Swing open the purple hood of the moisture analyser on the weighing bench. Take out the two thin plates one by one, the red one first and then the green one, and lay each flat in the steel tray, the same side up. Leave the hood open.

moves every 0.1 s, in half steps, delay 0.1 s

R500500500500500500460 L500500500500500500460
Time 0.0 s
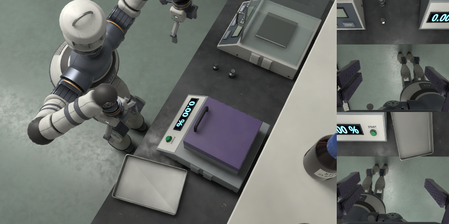C567 R438778356500600500451500413120e380753343 L492777452500600500451500413120e473753508

R510504497496498490460 L500498474503514493460
R526510495488498476460e484510487 L502498432505534483460
R537514493484496465500e480516481 L501496401508548475460
R542514493483496461460e482526475 L503494391507552473460
R543514496482494460460e487534469 L504494394508554471460
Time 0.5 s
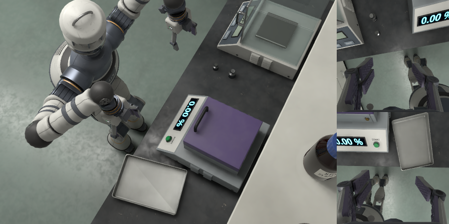C567 R443780355517598491453501412081e378754341 L492777438512599503432511428080e473749498

R540514497482494460460e490542466 L502496393506554470460
R541512495482494458460e493544465 L501494390506554470460
R541514495484496459460e496548466 L504496389505554472465
R541512495483496461460e494542472 L504492389505554472500
R541516495483496461460e493540475 L504496389505556472500
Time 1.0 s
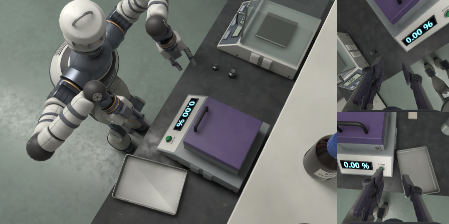C567 R454783354550584478457502410040e376764333 L493775410536593497412533467040e469747477

R542512493482496460500e492540477 L501494390506554470500
R541512495482494460500e494542478 L501494390506554470500
R541514495482494460500 L503498396506554470500
R541510495483496461500 L508500404506554470500
R540514497483496461500 L524520419505554472500
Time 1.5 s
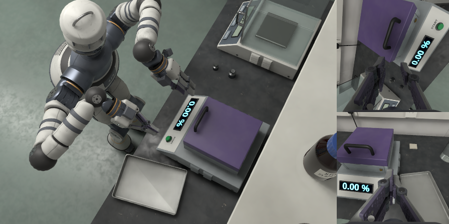C567 R465786352576557469461501408000e374774327 L493774384553583482418555511032e462750458

R538514496481494462500 L540542432504552474500
R529510497486496471500 L539544456502538479500
R515506500493498484500 L522524479500520489500
hold
R498502499
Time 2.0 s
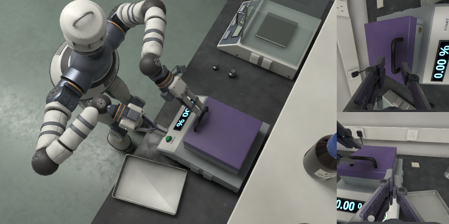C567 R471788352588534466464500407000e374780325 L500781371558575467435567537032e466754456

hold
hold
L503504499
L513516494
L525532486
